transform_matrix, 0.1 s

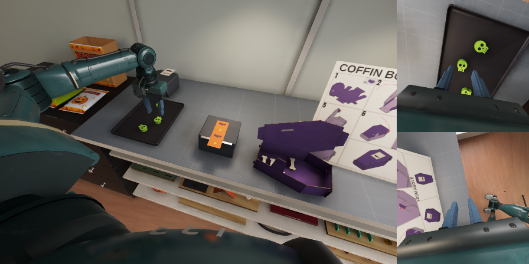R 507 -326 1013, -3 -19 -98, -97 -22 7, 24. L 465 460 898, 1 0 -100, -25 97 0, 42. Base. Head 31 45. Camera 99 43 1305, 61 37 -70, 52 -85 0
right matrix: 0.233 -0.972 -0.029 0.507 -0.955 -0.224 -0.194 -0.326 0.182 0.073 -0.981 1.013; gripper: 0.024
left matrix: -0.967 -0.254 0.008 0.465 -0.254 0.967 0.000 0.460 -0.008 -0.002 -1.000 0.898; gripper: 0.042
base: 0.000 0.000 0.000
head: 0.547 0.778

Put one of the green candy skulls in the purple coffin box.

right matrix: 0.233 -0.972 -0.029 0.507 -0.955 -0.224 -0.194 -0.325 0.182 0.073 -0.981 1.013
left matrix: -0.967 -0.254 0.009 0.465 -0.254 0.967 0.001 0.459 -0.009 -0.001 -1.000 0.892
